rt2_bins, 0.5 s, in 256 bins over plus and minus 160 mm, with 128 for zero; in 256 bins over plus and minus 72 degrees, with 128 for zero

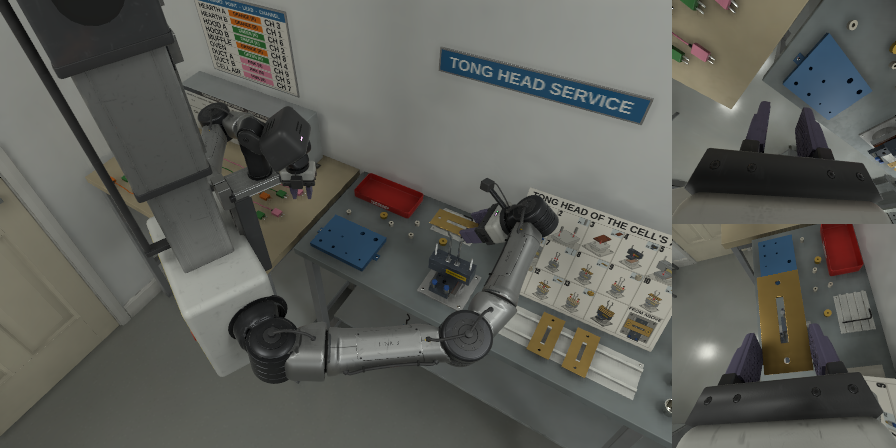R 611 -157 279, -34 69 -64, 90 44 0, 58. L 333 273 204, 0 0 -100, 83 -56 0, 34. Base. Camera -13 -735 1215, 27 62 -74, 87 -48 -8

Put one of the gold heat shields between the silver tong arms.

0 128 128 71 128 128 128 126 128 128 128 128 128 128 163 128 128 128
